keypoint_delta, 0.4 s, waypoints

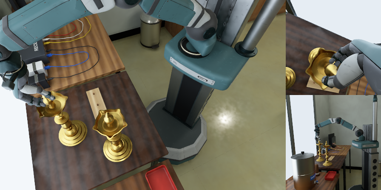R -329 554 348, 60 80 3, -80 60 -3, 37, tips 15 21 124, 21 73 126, 4 73 126. Base. Camera 855, 1 83 56, 100 -1 0

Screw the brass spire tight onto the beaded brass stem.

R534500442419498653455503576t500500500i500500500m500500500 B500500500
